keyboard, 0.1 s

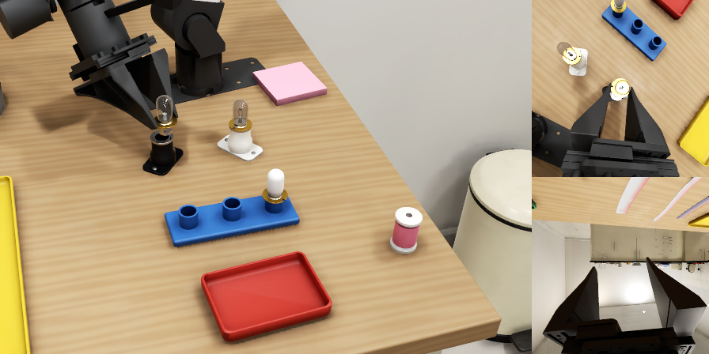R -509 443 445, 40 55 -74, 81 17 56, 75. L -102 504 735, 43 81 -40, -68 0 -73, 27. Camera 572, 2 63 78, 100 -3 0

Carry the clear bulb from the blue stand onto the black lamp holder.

L> a2 f1 w2 q4 x1
